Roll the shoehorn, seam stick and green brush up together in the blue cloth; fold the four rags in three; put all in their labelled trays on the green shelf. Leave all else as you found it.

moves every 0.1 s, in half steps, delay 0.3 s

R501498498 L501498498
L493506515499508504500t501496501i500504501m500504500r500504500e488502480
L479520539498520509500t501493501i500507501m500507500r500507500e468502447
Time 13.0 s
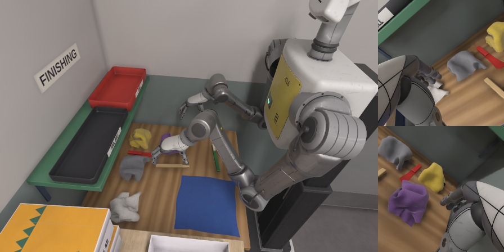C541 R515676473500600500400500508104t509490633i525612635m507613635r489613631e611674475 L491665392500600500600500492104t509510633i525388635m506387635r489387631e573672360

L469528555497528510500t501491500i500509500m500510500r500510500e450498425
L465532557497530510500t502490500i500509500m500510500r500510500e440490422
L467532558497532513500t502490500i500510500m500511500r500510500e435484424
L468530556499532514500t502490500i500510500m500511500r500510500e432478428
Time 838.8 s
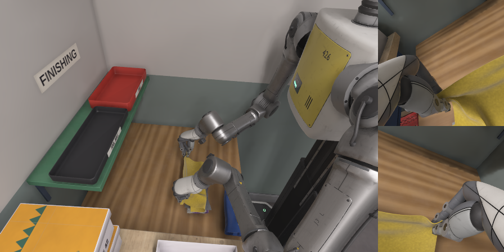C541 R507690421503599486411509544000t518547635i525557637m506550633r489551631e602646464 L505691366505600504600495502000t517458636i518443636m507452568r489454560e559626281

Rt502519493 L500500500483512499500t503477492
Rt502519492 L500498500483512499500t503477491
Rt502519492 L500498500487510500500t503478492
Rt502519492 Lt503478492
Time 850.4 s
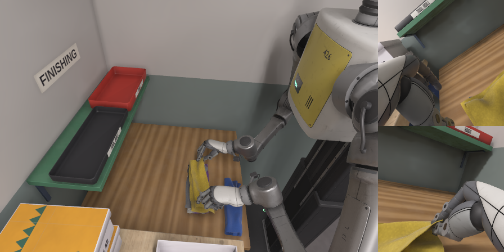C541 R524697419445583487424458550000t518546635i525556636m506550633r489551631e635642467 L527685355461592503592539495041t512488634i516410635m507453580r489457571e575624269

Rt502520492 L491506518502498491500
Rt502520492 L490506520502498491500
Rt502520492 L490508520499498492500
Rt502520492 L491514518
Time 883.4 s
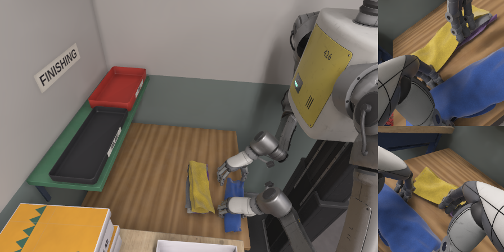C541 R559698390499599488401497487084t510501634i525601635m507601636r489601632e638641468 L557712360501600509598501478065t512490634i525408636m507409636r489408632e583627270

Lt500494500i500505500m500504500r500505500
Lt500497500i500504500m500504500r500505500
Lm500503500
Lt500499500i500503500m500503500r500504500
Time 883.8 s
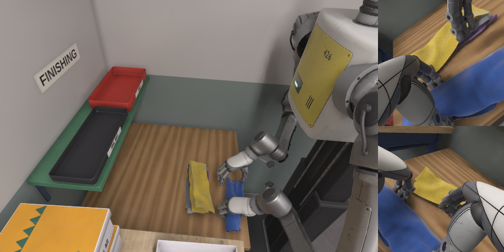C541 R559698390499599488401497487084t510501634i525601635m507601636r489601632e638641468 L557712360501600509598501478056t513484634i525412635m507412635r489414632e583627270

hold
hold
Lm500501500r500502500
Lr500502500
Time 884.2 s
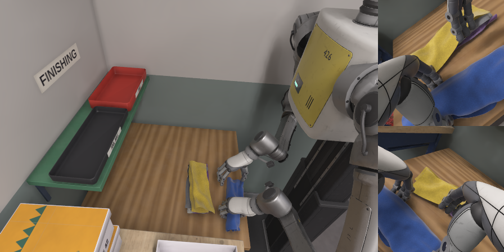C541 R559698390499599488401497487084t510501634i525601635m507601636r489601632e638641468 L557712360501600509598501478050t513482634i525415635m507416635r489419632e583627270

Lt500499500
Lr500502499
Li500501500
hold
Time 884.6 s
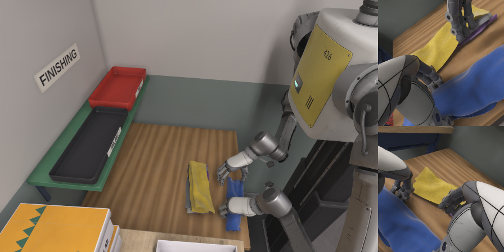C541 R559698390499599488401497487084t510501634i525601635m507601636r489601632e638641468 L557712360501600509598501478049t513482634i525416635m507418635r489421632e583627270

hold
Lm500501500
hold
Lr500502500
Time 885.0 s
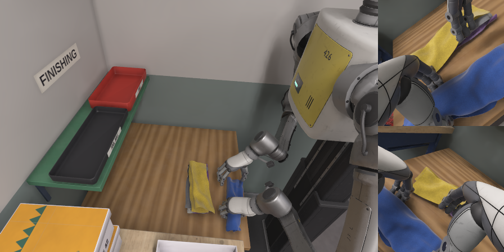C541 R559698390499599488401497487084t510501634i525601635m507601636r489601632e638641468 L557712360501600509598501478049t513482634i525417635m507418635r489422631e583627270

hold
hold
hold
hold
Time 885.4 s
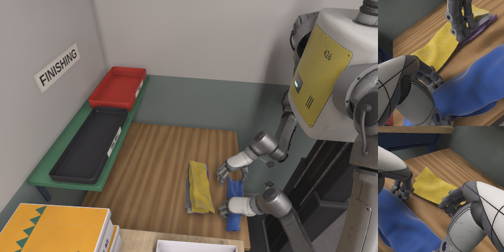C541 R559698390499599488401497487084t510501634i525601635m507601636r489601632e638641468 L557712360501600509598501478048t513483634i525417635m507419635r489422631e583627270

hold
hold
hold
hold
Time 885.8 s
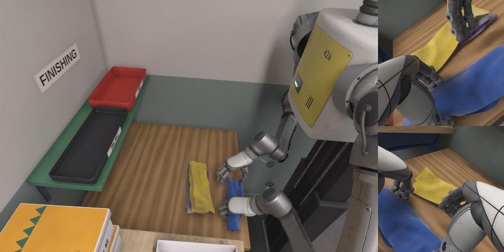C541 R559698390499599488401497487084t510501634i525601635m507601636r489601632e638641468 L557712360501600509598501478048t513483634i525417635m507419635r489423631e583627270

Lt500496500i500502500m500501500
Lt501492499i500504500m500502500
Lt501490499i500505500m500502500
Lt501491499i500506499m500503500r500502500
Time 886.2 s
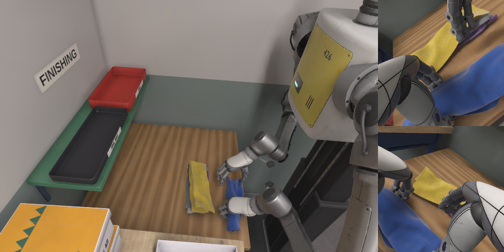C541 R559698390499599488401497487084t510501634i525601635m507601636r489601632e638641468 L557712360501600509598501478048t513483634i525417635m507419635r489423631e583627270

Lt500493499i499505499m500503500r500503500
Lt500494499i499505499m500504499r500504500
Lt500495499m500503500
Lt500495499i500503500m500503500r500503500
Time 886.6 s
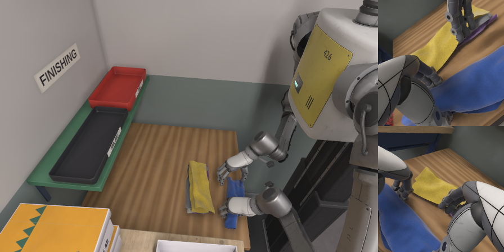C541 R559698390499599488401497487084t510501634i525601635m507601636r489601632e638641468 L557712360501600509598501478037t514475634i525422635m507422635r489424631e583627270

Lt500495499i500503500
Lt500497500i500502500r500503500
Lt500498500
Lt500499500i500501500r500503500
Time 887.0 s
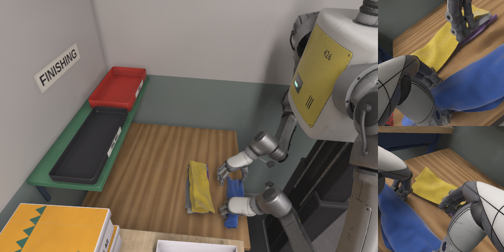C541 R559698390499599488401497487084t510501634i525601635m507601636r489601632e638641468 L557712360501600509598501478030t515472633i524425635m506426635r489427631e583627270

Lt500499500r500503500
hold
Lt500499500i501500500
Lt500499500
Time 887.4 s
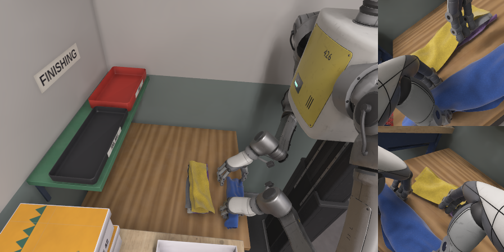C541 R559698390499599488401497487084t510501634i525601635m507601636r489601632e638641468 L557712360501600509598501478030t515473634i524426635m506427635r489428632e583627270

hold
Lt500499500
hold
Lt500499500
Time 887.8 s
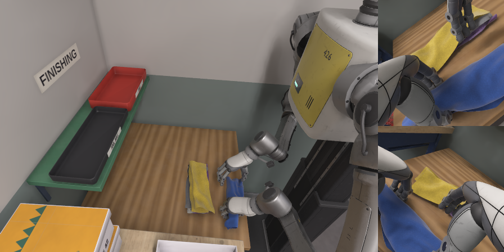C541 R559698390499599488401497487084t510501634i525601635m507601636r489601632e638641468 L557712360501600509598501478031t515474634i525426635m506427635r489429632e583627270

hold
hold
hold
hold
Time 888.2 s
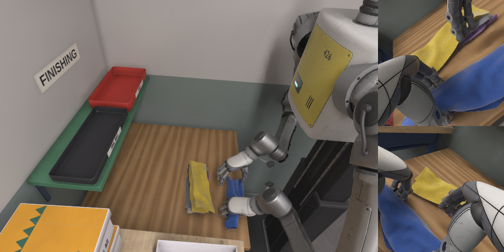C541 R559698390499599488401497487084t510501634i525601635m507601636r489601632e638641468 L557712360501600509598501478031t515474634i525426635m506427635r489429632e583627270

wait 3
Lt500499500
hold
Lr500502499
hold
Lt500497499i499501500m500501500
Lt501492499i499503500m500502500
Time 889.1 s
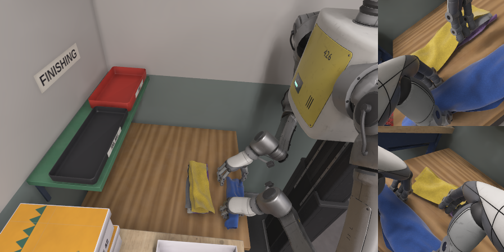C541 R559698390499599488401497487084t510501634i525601635m507601636r489601632e638641468 L557712360501600509598501478032t514474634i525426635m506427635r489429632e583627270

Lt501491498i499504499m500502500
Lt501491498i500504499m500502500
Lt501492499m500502500r500503500
Lt500494499i500503500
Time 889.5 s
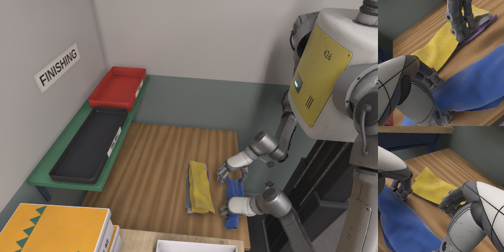C541 R559698390499599488401497487084t510501634i525601635m507601636r489601632e638641468 L557712360501600509598501478030t515473634i524426635m506428635r489430631e583627270

Lt500495499i500503500
Lt500495499i500503500m500502500r500503500
Lt500495499
Lt500494499i500503500r499504499
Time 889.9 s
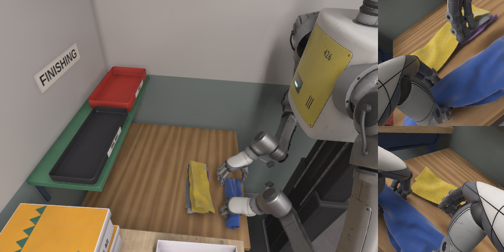C541 R559698390499599488401497487084t510501634i525601635m507601636r489601632e638641468 L557712360501600509598501478022t516468633i524429634m506430635r489431632e583627270

Lt500494499m500501500
Lt500494499i500504499m500502500r500504499
Lt500493499
Lt500493499
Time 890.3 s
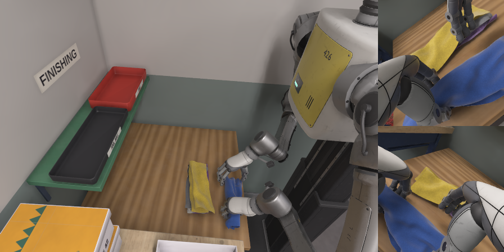C541 R559698390499599488401497487084t510501634i525601635m507601636r489601632e638641468 L557712360501600509598501478020t516468633i525430635m506432635r489432632e583627270

Lt500493498i499504499r500503499
Lt500493498r500504499
Lt500493499m500501500
Lt500493499
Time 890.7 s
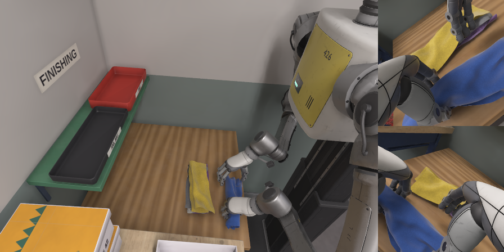C541 R559698390499599488401497487084t510501634i525601635m507601636r489601632e638641468 L557712360501600509598501478019t516467634i525431635m506434635r489433632e583627270

Lt500493498
Lt500494499i500504500
Lt500496499i500503500
Lt500497499
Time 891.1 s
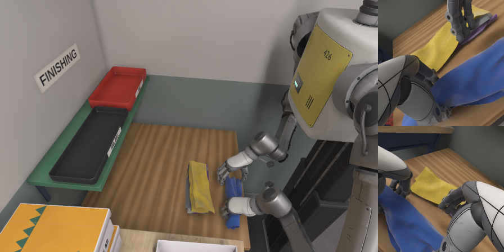C541 R559698390499599488401497487084t510501634i525601635m507601636r489601632e638641468 L557712360501600509598501478018t516467634i524431635m506434635r489434632e583627270

Lr500504500
Lt500498500i500502500
hold
Li500501500
